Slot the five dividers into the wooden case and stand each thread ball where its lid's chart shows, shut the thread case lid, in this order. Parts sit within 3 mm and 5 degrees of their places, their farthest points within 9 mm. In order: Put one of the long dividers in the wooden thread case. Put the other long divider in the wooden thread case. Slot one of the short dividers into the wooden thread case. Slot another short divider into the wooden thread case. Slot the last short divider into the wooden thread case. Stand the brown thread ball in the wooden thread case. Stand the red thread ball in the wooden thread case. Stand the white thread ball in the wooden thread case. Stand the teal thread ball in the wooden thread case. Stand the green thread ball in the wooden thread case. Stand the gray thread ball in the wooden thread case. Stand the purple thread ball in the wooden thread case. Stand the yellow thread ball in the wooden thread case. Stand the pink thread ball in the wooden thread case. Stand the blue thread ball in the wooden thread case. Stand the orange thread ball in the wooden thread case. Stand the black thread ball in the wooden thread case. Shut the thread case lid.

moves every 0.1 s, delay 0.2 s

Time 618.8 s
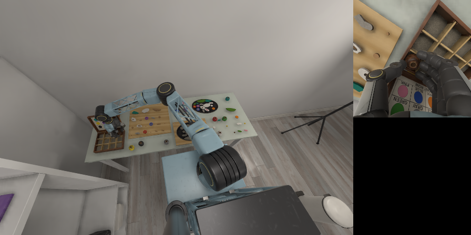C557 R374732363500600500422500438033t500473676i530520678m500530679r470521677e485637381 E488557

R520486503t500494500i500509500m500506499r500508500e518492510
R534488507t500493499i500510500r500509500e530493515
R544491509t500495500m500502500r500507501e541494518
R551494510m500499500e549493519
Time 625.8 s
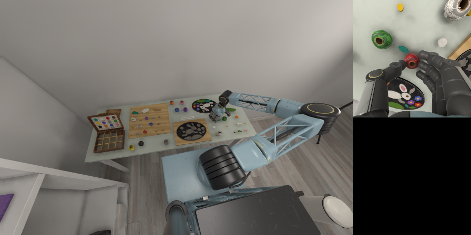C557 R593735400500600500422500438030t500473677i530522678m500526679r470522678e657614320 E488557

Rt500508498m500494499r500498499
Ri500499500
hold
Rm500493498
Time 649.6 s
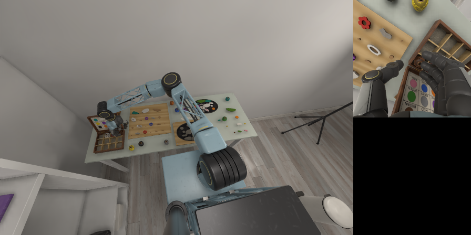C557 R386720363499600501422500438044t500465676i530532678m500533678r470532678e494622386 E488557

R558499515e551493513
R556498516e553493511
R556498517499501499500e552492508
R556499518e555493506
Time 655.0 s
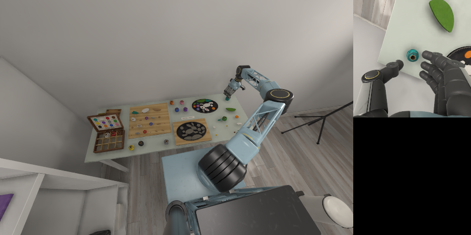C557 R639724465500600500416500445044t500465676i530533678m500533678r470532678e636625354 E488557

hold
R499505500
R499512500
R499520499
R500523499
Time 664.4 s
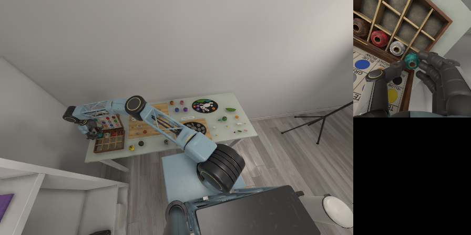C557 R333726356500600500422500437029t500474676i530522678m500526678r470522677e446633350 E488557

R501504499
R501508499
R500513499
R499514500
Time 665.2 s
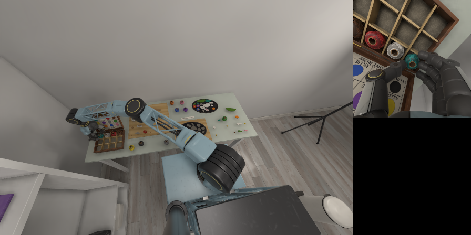C557 R333733356500600500422500437029t500474676i530522678m500526678r470522677e445637348 E488557

hold
R500500500
Rt500503499m500495499
R500500499t500501500m500498500
R500499499t500499500m500501500
Ri500501500r500501500
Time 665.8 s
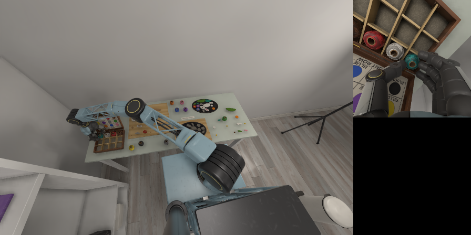C557 R333733356500600500422500437029t500473676i530522678m500526678r470522677e445637348 E488557

R500497500t500499500i500502500m500502500r500502500
R501492500t500499500e502499503
R503486500t500497500i500504500m500503500r500504500
R511482500t500494500i500508500m500506500r500508500
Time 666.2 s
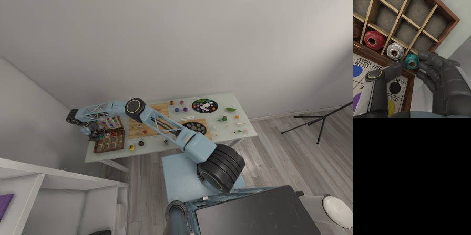C557 R333732356500600500422500437033t500472676i530524678m500528679r470524678e446636349 E488557

R521481502t500494500m500504500
R535483503r500506501e532483537
R545487504e542485542
R552490505i500501500
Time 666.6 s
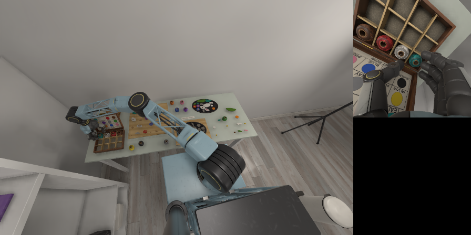C557 R339726356500600500422500437042t500467676i530531678m500532679r470530678e450632355 E488557

R556493507e549484540
R559495508499501499500e549487536
R559497509
R558497509499501499500e551489529
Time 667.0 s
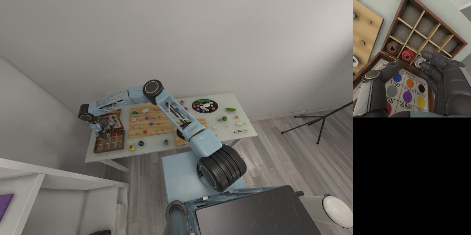C557 R360722358499600501422500437044t500465676i530532678m500532679r470532678e469625372 E488557

R558498509499501499500e551491526
R558500510499502499500e551492523
R558500511e551490520
R558501511e550491517
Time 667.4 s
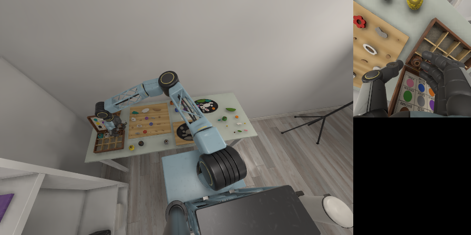C557 R384721361499600500421499438044t500465676i530532678m500532679r470532678e490620384 E488557

R558500511500501499500e552491515
R557500512500502499500e550491512
R557500512e552492510
R557501511499502499500e553493508
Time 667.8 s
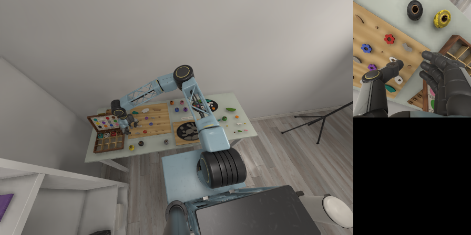C557 R407721366499600501420500440044t500465676i530532678m500532679r470532678e511615391 E488557

R558501511e552492505
R557501512500502499500e554492503
R557501511e553491500
R557501511499502499500e555493498
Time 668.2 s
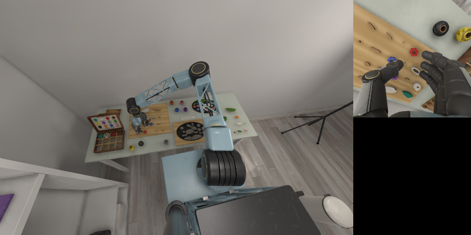C557 R434722371499600500418500442044t500465676i530532678m500532679r470532678e539611395 E488557

R557501511e554492495
R557501512e553490492
R556501512500501499500e555491490
R556500511500502499500e554490487
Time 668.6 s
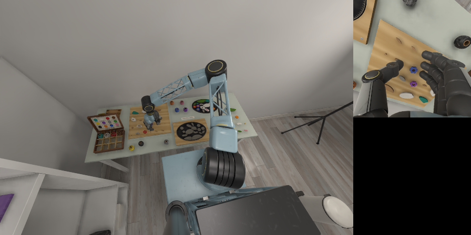C557 R454722375499600500418499443044t500465676i530532678m500532679r470532678e557609394 E488557

R557501511500502499500e554490484
R557501511500502500500e554491481
R556500511500502500500e553491479
R557501511e552490476
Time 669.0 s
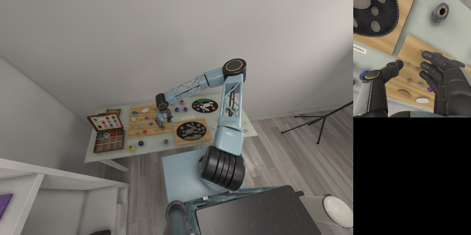C557 R478722379500600500416500445044t500465676i530532678m500532679r470532678e579604389 E488557

R557501510500501499500e548490474
R557500511500502499500e549490471
R557500511e547489469
R557500511500502500500e543490467
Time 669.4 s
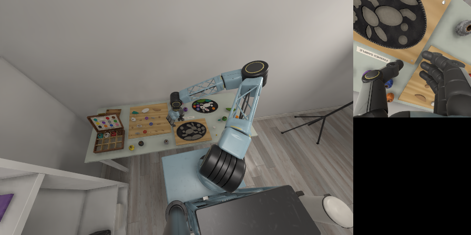C557 R501722383500600500415500447044t500465676i530532678m500532679r470532678e602601379 E488557

R556500510e540489466
R556499510500502499500e539490465
R557500510e537491464
R557500510500502500500e535491462
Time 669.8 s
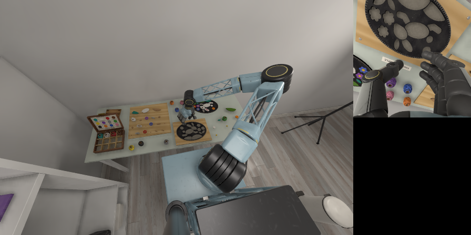C557 R524722388499600500414499449044t500465676i530532678m500532679r470532678e620597365 E488557

R557500510e530489463
R557499510e528491463
R556499510500501499500e526493464
R556499509500502499500e524495465
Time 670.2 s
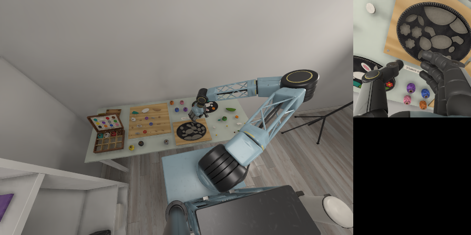C557 R548722392499600500413499451044t500465676i530532678m500532679r470532678e635593349 E488557

R557499510e522496466
R557500509e519497468
R557500509500501499500e517497469
R557500509501502499500e515498470
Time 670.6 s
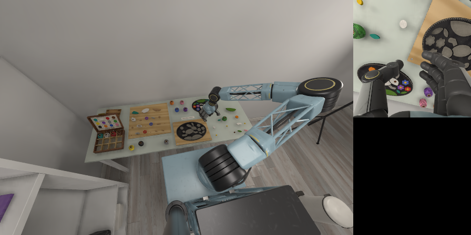C557 R574722396500600500412499452044t500465676i530532678m500532679r470532678e647591331 E488557

R557500509e514500472
R557500509500501500500e513502474
R555501509500501500500e511503477
R548502508e509504481
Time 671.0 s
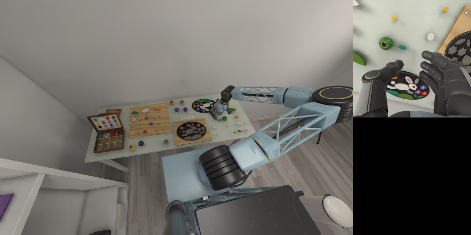C557 R595722399500600500411500454044t500465676i530532678m500532679r470532678e652591322 E488557

R540503507e506505488
R527504505e504505493
R516506503e503505496
R507504501
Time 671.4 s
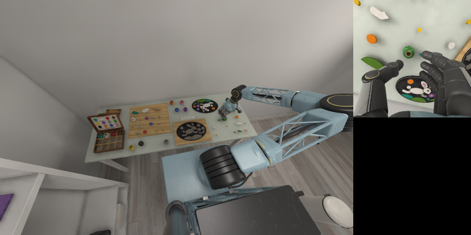C557 R614723402499600500411499454044t500465676i530532678m500532679r470532678e656593314 E488557

hold
hold
R499500499
hold
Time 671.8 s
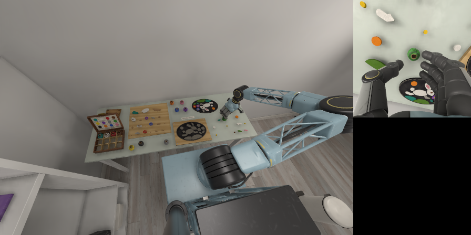C557 R617724403500600500411500454044t500465676i530532678m500532679r470532678e657594313 E488557

hold
hold
R499500500
hold
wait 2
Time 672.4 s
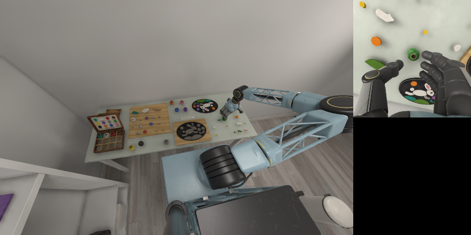C557 R617724402500600500411500454044t500465676i530532678m500532679r470532678e657594313 E488557

R500506498
R500512497
R499519496e502513503
R499522497e503514502
R499521497e502514503
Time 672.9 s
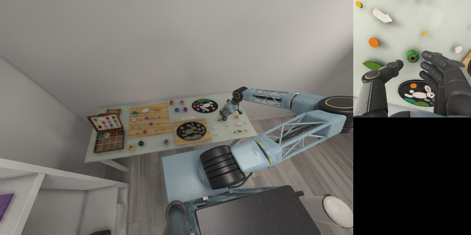C557 R617728401500600500411500454044t500465676i530532678m500532679r470532678e657595313 E488557

R500515499e501509503
R500507500
hold
hold
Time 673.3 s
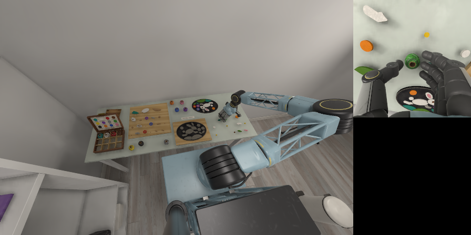C557 R617736401500600500411500454044t500465676i530532678m500532679r470532678e657601314 E488557

hold
Rt500504500i500497501m500495500r500496500
Rt500508500i500494501m500492500r500492500
Rt500511500i500491501m500489500r500489500
Rt500511500i500489500m500494500r500494500
Rt500500499i500494499m500499499r500494499
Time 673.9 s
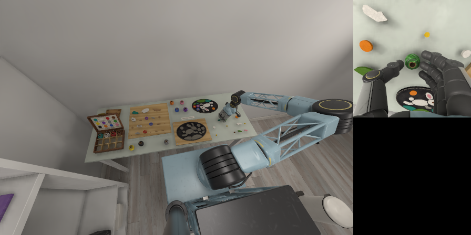C557 R617736401500600500411500454037t500468676i530530678m500528679r470529678e657601315 E488557

Rt500503499i500499499m500496498r500499499
Rt500505498i500500499m500493498r500498499
Rt500507498i500499499r500498499
hold
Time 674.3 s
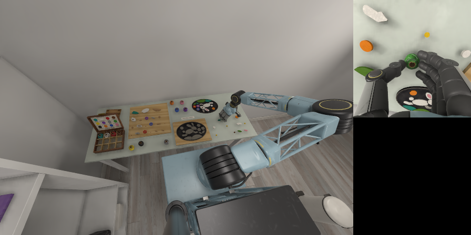C557 R617735401500600500411500454032t500472676i530521678m500527679r470521678e657601315 E488557

Rr500499500
Rm500493498
hold
hold
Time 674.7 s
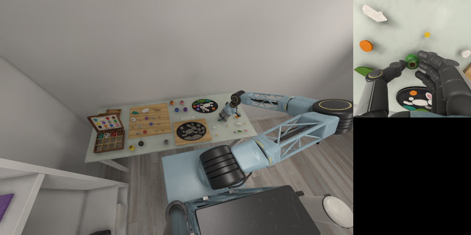C557 R617735401500600500411500454030t500473676i530520677m500527679r470520677e657601315 E488557

R498493500
R495486499
R486478497e497485498
R476474494e496482499
R464474491e493480504
R455476490500499500500e490480510
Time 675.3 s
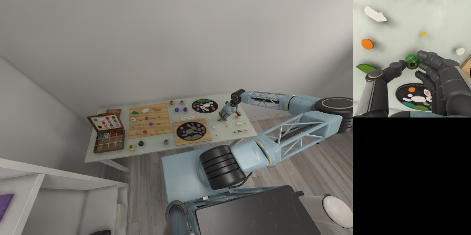C557 R614730400500600500411500454030t500473676i530520677m500527679r470520677e657597314 E488557

R448481489500498500500e489483514
R446484488499498500500e488486518
R445488488499498501500e487492522
R445491488499497501500e486494524
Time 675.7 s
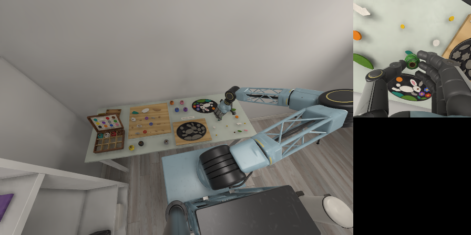C557 R597721396501600501412501453030t500473676i530520677m500527679r470520677e653589317 E488557

R445494488e485496527
R445496487500497500500e483498530
R444497487500497500500e481501532
R444498487499497501500e479503534
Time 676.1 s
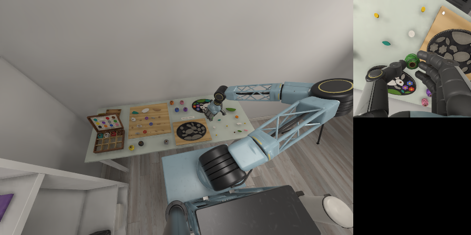C557 R571716391500600500413500450030t500473676i530520677m500527679r470520677e645585330 E488557

R445499488499497501500e476505536
R445500488500497501500e474506537
R444501487500497500500e471508539
R444500488500497500500e467509540
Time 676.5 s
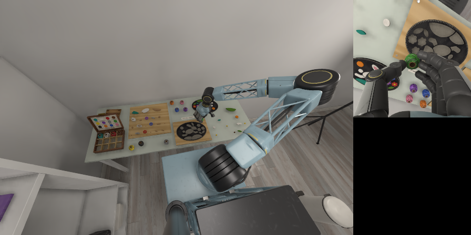C557 R551716387500600500415500447030t500473676i530520677m500527679r470520677e638586341 E488557

R444501488499496501500e466510539
R444502487499496501500e464509538
R445502487500497501500e460511537
R445501488500497500500e458511536
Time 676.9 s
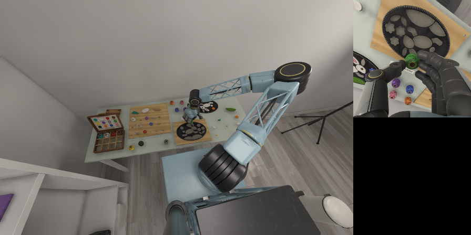C557 R528716382500600500418500443030t500473676i530520677m500527679r470520677e625589358 E488557

R445501488500496500500e454512535
R444502488500496501500e452512533
R444502487500496501500e451512530
R445501487500497501500e448511527
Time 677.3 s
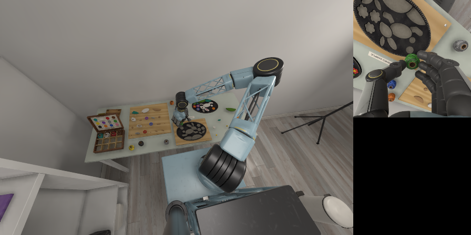C557 R502717376501600500421500438030t500473676i530520677m500527679r470520677e602595377 E488557

R445501488500497500500e446512525
R445501488500496500500e446513523
R444501488500496501500e445512519
R444501487500496501500e444510516
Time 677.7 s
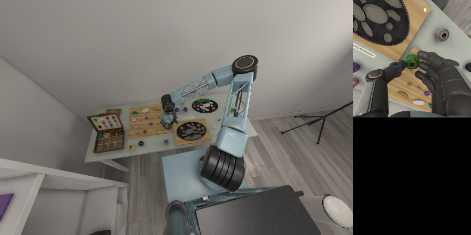C557 R482717372500600500424500435030t500473676i530520677m500527679r470520677e585598385 E488557

R445501487500497501500e443510512
R445500488500497501500e443510509
R445500488500497501500e445510507
R445500488500497501500e444509504
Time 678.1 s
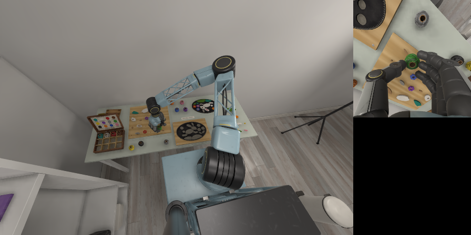C557 R459718367500600500427500431030t500473676i530520677m500527679r470520677e562602392 E488557

R445500487500497500500e445510502
R445500487500497500500e445511499
R444500488500497501500e445511496
R444500488500497501500e447510494
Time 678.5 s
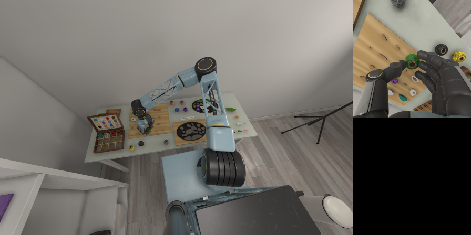C557 R434718361501600499431500428030t500473676i530520677m500527679r470520677e533607394 E488557

R445500488501497501500e449509492
R446501487501497501500e450511490
R445502487500497501500e449511487
R445502488500498501500e450511485
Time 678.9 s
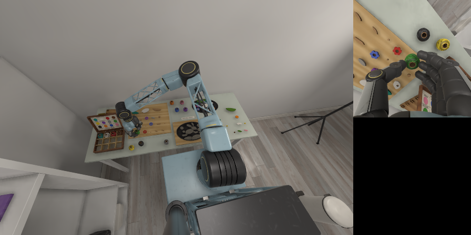C557 R411718356501600500434500425030t500473676i530520677m500527679r470520677e511612391 E488557

R446504488500498501500e451513483
R449507488501498501500e455513482
R457510491e462512483
R467512493e471512486
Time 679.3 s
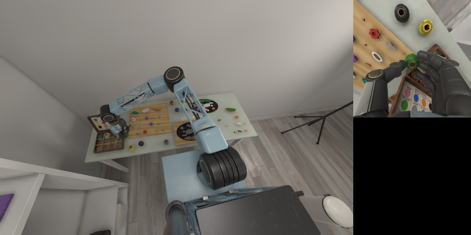C557 R391720352501600499436500423030t500473676i530520677m500527679r470520677e495616386 E488557

R481513496
R492512499
R499508500500499501500
hold
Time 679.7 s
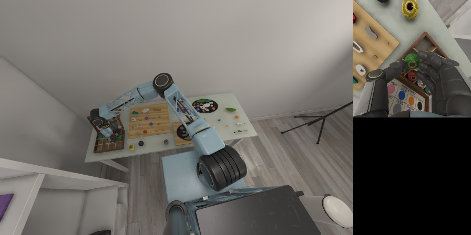C557 R377725349501600500437500423030t500473676i530520677m500527679r470520677e482621380 E488557

hold
hold
hold
hold
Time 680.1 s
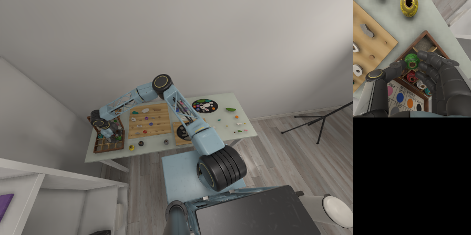C557 R376727349500600500437500422030t500473676i530520677m500527679r470520677e482622380 E488557

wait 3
R500503500
R499507500
R499512500
R499514500e497509499
R500512500e498509499
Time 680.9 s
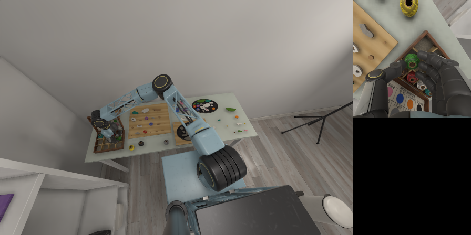C557 R376728349500600500437500422030t500473676i530520677m500527679r470520677e481622380 E488557

R500508500e500506500
R500504500
hold
hold
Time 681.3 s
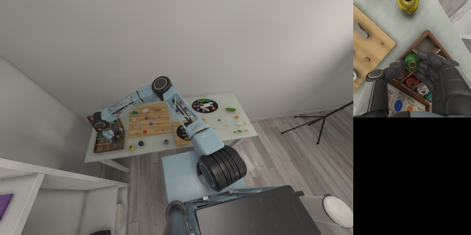C557 R376732349500600500437500422030t500473676i530520677m500527679r470520677e481625379 E488557

R500500500t500503499m500494498
R500499500t500501500m500498500
Rt500499500m500501500
R500497500i500501500r500501500
R500492500t500499500i500502500m500501500r500502500
R502487500t500499500
